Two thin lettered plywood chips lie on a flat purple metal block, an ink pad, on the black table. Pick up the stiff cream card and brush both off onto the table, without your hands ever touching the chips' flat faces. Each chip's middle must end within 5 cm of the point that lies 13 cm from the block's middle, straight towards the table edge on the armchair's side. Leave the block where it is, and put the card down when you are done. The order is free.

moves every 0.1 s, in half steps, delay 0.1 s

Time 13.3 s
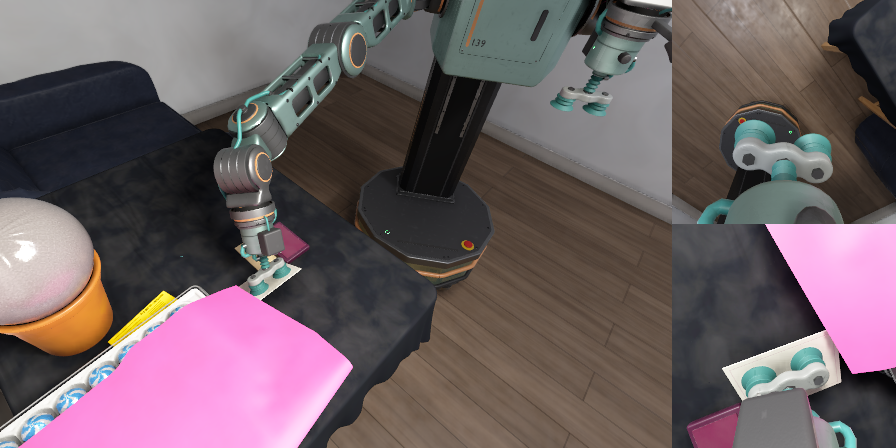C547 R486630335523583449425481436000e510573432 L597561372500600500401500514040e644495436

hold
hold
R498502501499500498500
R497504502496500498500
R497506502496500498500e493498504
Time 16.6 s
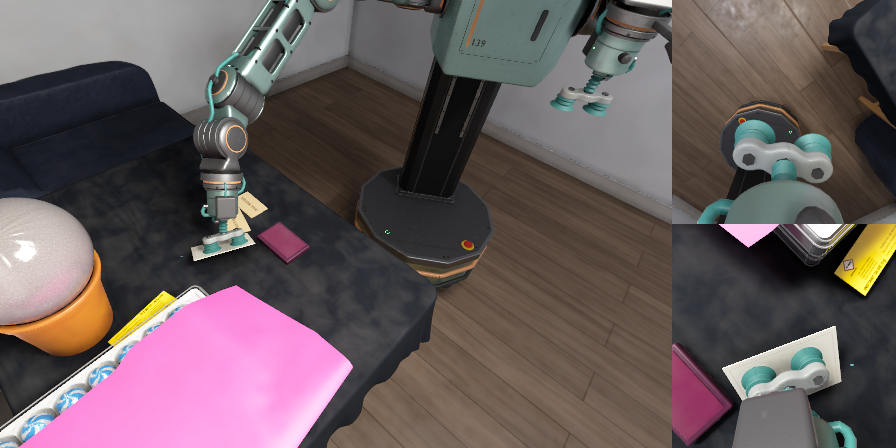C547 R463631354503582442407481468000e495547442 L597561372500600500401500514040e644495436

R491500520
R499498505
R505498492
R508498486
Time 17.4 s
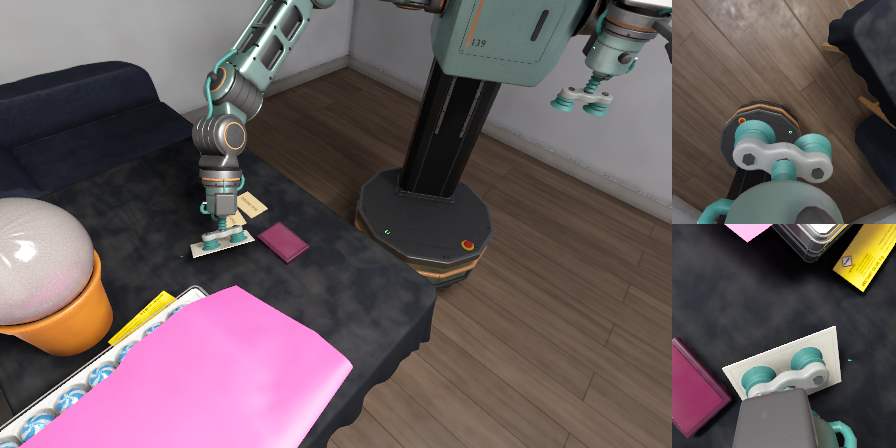C547 R463630354504582442407482468000e494546443 L597561372500600500401500514040e644495436

hold
R501502497506498506500
R502506496513496511500
R506510494522492517500
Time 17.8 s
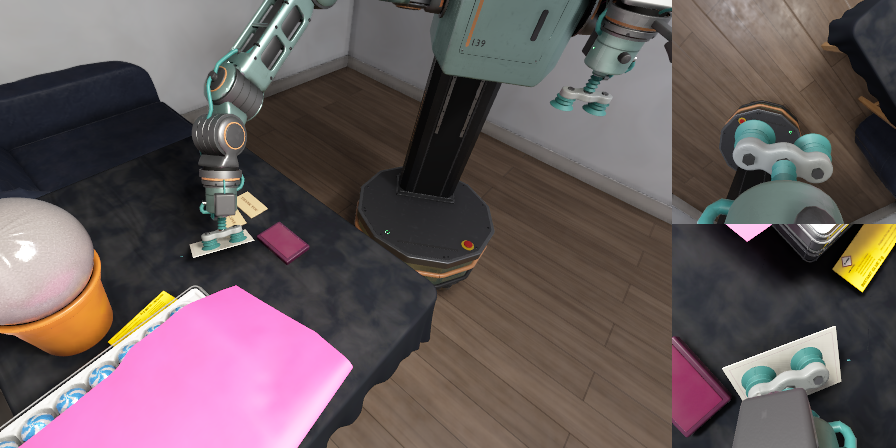C547 R462630354502583445408480467000e495546443 L597561372500600500401500514040e644495436

R507512493528490518500
R506512494530488519500
R504514495530488519500
R505516497530488519500
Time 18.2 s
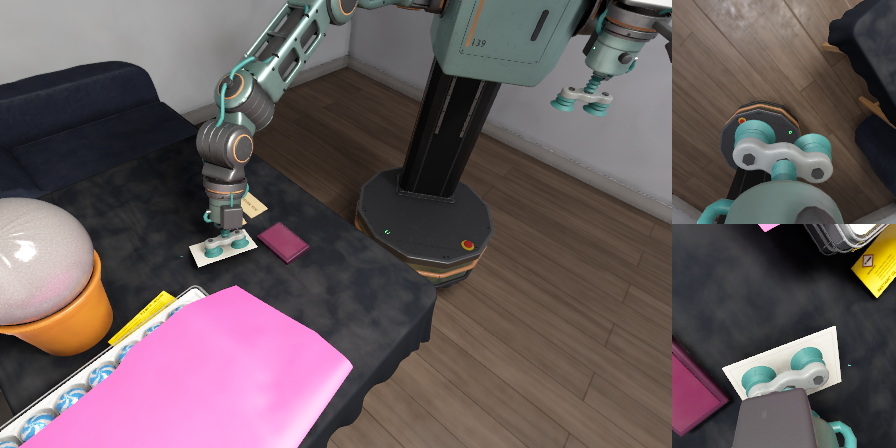C547 R464632353496591459413477457000e503549436 L597561372500600500401500514040e644495436

R506516499528488518500
R504514500525490515500
R504512500521492511500
R503512501514494508500
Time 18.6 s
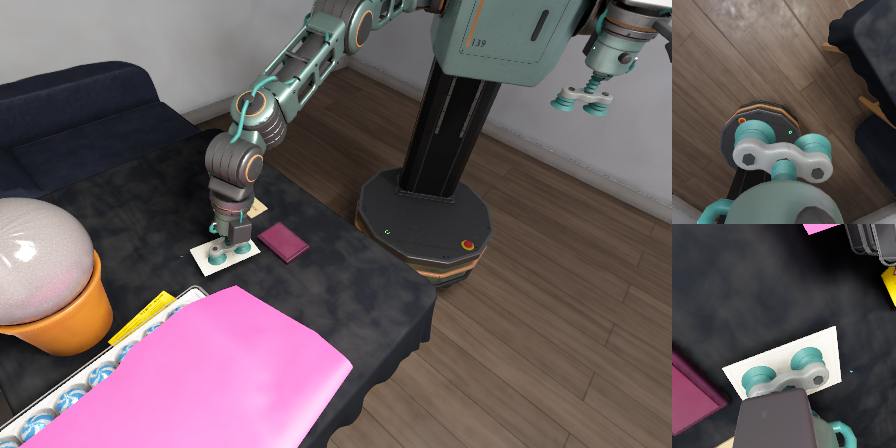C547 R465636353486597480420477444000e510559431 L597561372500600500401500514040e644495436

R500510500508496505500
R498504501504498502500
hold
hold
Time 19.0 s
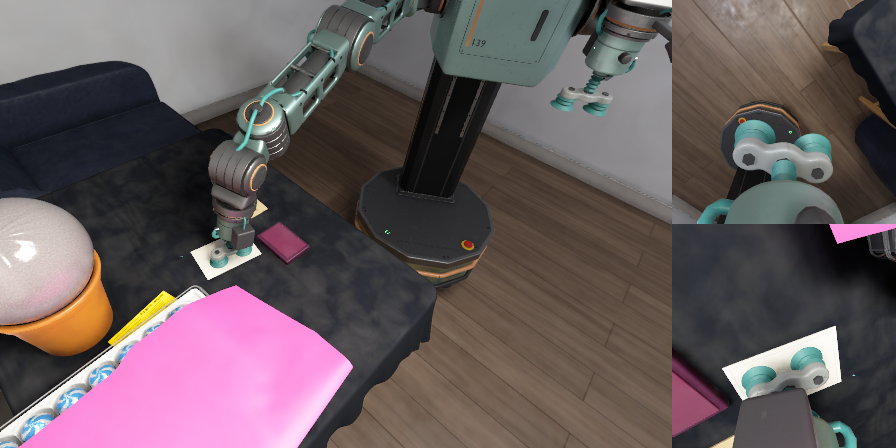C547 R465637353484598485423478441000e512567430 L597561372500600500401500514040e644495436

R500500500500500500530
hold
hold
hold
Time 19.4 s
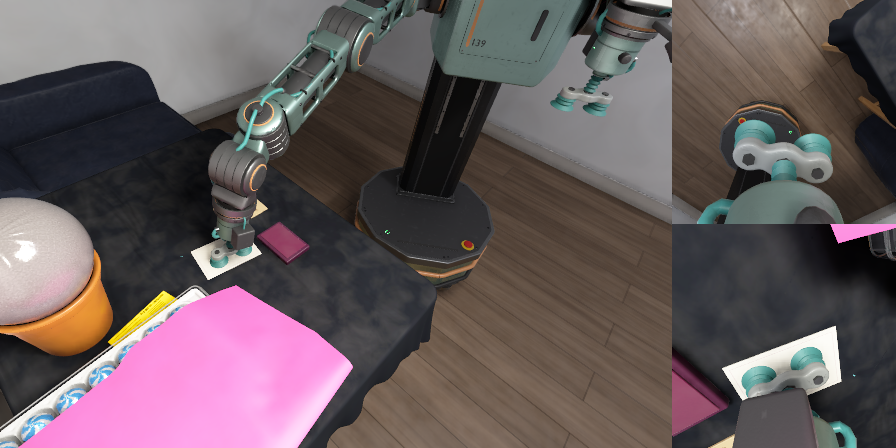C547 R465637353484598485422479441040e512567430 L597561372500600500401500514040e644495436

hold
R500490500
R503474501
R505450504
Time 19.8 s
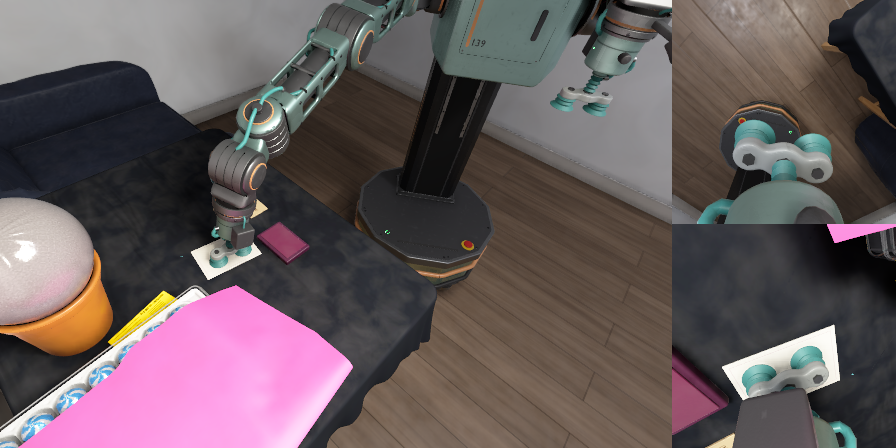C547 R465636353484598485423478441040e512566430 L597561372500600500401500514040e644495436

R508430505
R509418506
R509418506
R506430506
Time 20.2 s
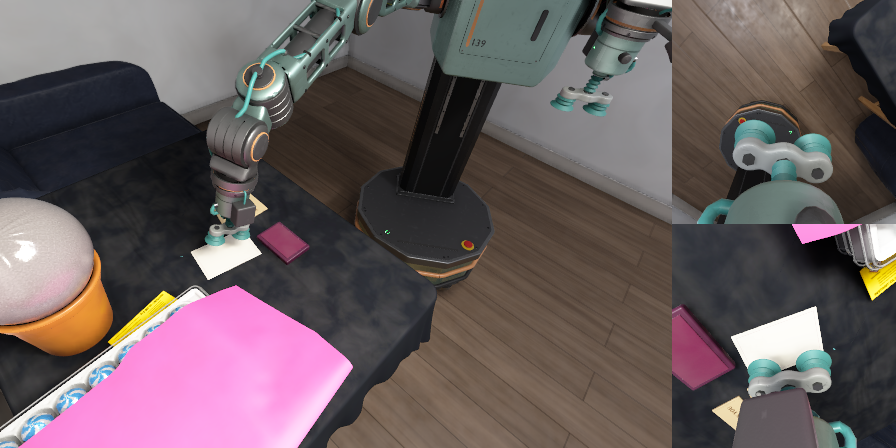C547 R466621354484598485423478441040e513549429 L597561372500600500401500514040e644495436

R503448505
R501472502
R501490502
hold
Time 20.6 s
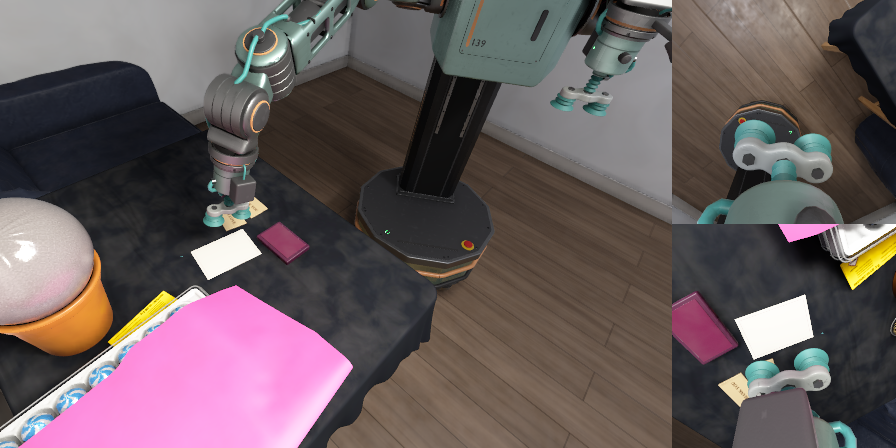C547 R467612355484598485422478441040e514539431 L597561372500600500401500514040e644495436

hold
hold
hold
hold
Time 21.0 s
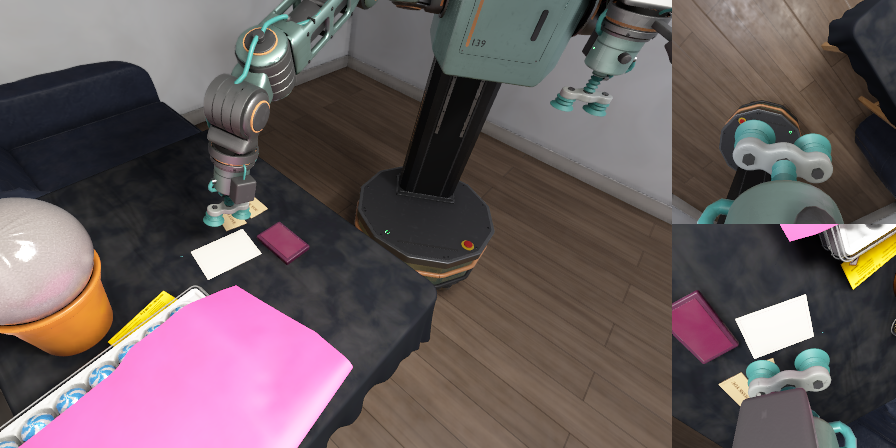C547 R467612355484598485422478441040e514539431 L597561372500600500401500514040e644495436

hold
hold
hold
hold
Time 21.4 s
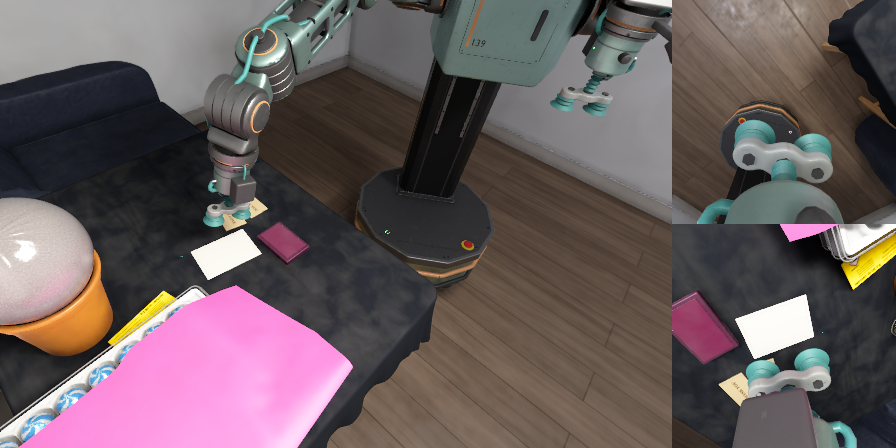C547 R467612355484598485422478441040e514539431 L597561372500600500401500514040e644495436

done
